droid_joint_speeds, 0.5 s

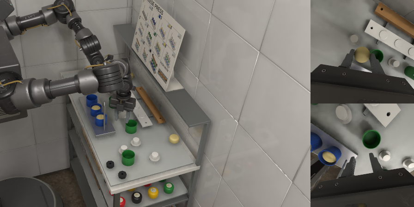R joints 112 29 -123 99 -67 16 -70, 539 -257 98, -2 -2 -100, 74 -67 0, 42. L joints 108 -4 -115 90 -69 -3 14, 581 14 105, 37 7 -93, 19 -98 0, 46. Torso joints 720. Base. Camera -50 -1458 1219, 43 67 -60, 88 -47 9

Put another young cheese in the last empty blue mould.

[0.05, 0.52, -0.10, 0.21, -0.03, -0.17, -0.56, 0.62, 0.04, -0.30, 0.13, -0.10, -0.10, 0.08, 0.11, 0.60, -0.001, 0.000, 0.000, 0.000]
